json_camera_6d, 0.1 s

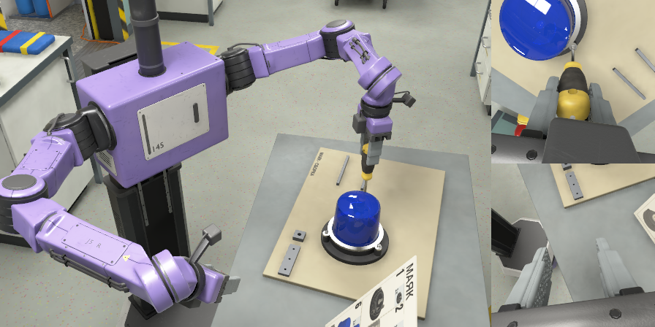R -48 215 1003, 38 17 91, 86 29 -41, 50. L 298 -21 1290, 4 79 62, -19 -60 78, 32. Base. Camera 1864, -3 -79 -61
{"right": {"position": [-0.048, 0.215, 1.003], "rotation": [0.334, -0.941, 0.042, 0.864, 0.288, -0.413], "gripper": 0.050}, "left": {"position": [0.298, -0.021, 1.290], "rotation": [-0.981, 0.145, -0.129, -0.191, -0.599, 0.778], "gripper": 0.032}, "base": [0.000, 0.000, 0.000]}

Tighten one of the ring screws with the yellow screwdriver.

{"right": {"position": [-0.046, 0.216, 1.002], "rotation": [0.336, -0.941, 0.042, 0.864, 0.290, -0.412], "gripper": 0.050}, "left": {"position": [0.300, -0.014, 1.295], "rotation": [-0.887, -0.266, 0.378, 0.462, -0.554, 0.693], "gripper": 0.000}, "base": [0.000, 0.000, 0.000]}
